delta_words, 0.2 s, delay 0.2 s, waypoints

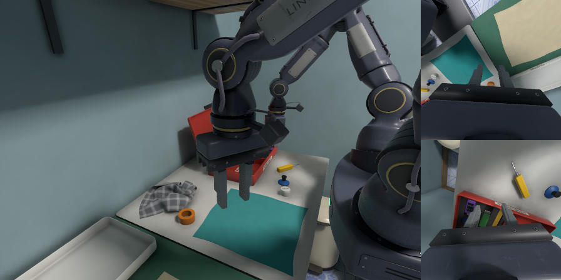R 257 366 903, 0 100 0, -7 0 -100, 48. L 31 241 345, 0 100 1, -90 0 -44, 35. Base. Camera 451, -1 36 93, 100 4 0

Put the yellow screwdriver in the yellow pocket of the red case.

R right 6 near 25 ccw 9 L right 0 tipaway 0 B500499499
